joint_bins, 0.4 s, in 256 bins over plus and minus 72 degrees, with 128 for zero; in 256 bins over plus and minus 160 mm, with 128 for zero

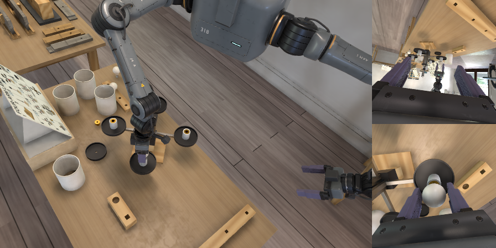R joints 94 8 -131 86 -50 6 -132, 481 -75 222, 0 -1 -100, 86 51 0, 55. L joints 102 93 -126 84 -71 53 -6, 312 499 349, 7 -78 -62, 100 9 0, 94. Torso joints 561. Base. Camera 947 273 1145, -59 -24 -77, -51 85 12

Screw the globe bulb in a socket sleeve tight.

130 126 124 128 132 131 107 40 128 128 128 128 128 128 128 255 128 128 128 128
